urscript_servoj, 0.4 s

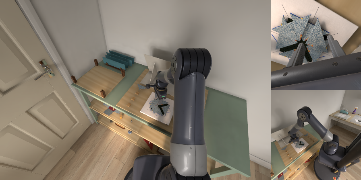R joints -5 52 81 0 47 -104, 551 47 54, -1 0 -100, 94 33 -1, 56. Torso joints 528. Base. Head 5 49. Camera 19 161 752, 66 6 -75, 9 -100 0
servoj([-0.0928, 0.9141, 1.4106, 0.0034, 0.8247, -1.8146])
rq_move(125)
set_torso([0.528])
set_base([0.000, 0.000, 0.0000])
set_head([0.0945, 0.8493])

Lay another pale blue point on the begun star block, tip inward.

servoj([-0.1691, 0.9815, 1.1787, 0.0020, 0.9901, -1.4677])
set_base([0.000, 0.000, 0.0002])
set_head([0.0931, 0.8490])
